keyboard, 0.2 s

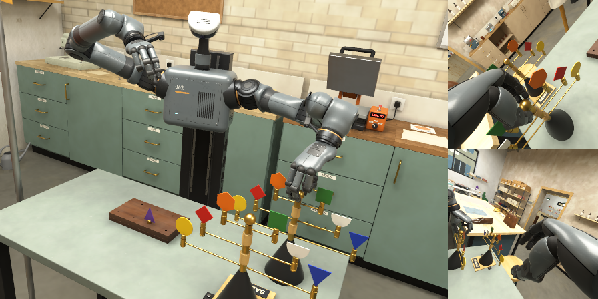R -181 176 997, 39 85 -36, 16 -44 -88, 46, tips 17 16 123, 26 78 124, 6 78 124, -13 40 67. L 231 394 794, 0 100 0, 71 0 71, 27, tips 17 -25 123, 25 -69 125, 6 -69 125, -13 -40 67. Camera 645, 3 35 94, 100 -10 0

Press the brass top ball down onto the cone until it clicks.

L> x2 thumb 0 -3 0 index 0 3 0 middle 0 3 0
